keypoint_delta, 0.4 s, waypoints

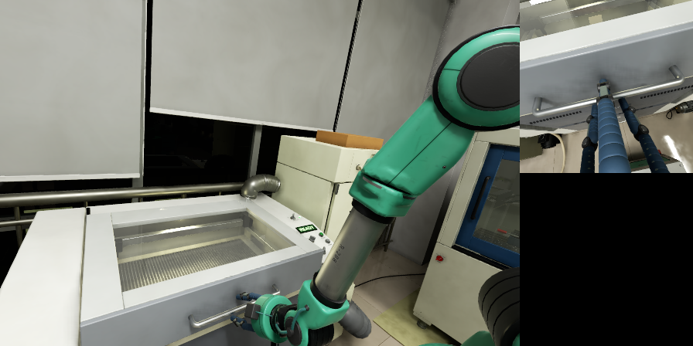R 23 579 608, -46 57 68, 56 -41 72, 52. Camera 710, 3 23 97, 99 -13 0

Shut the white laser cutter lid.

R520460480500500500500500500
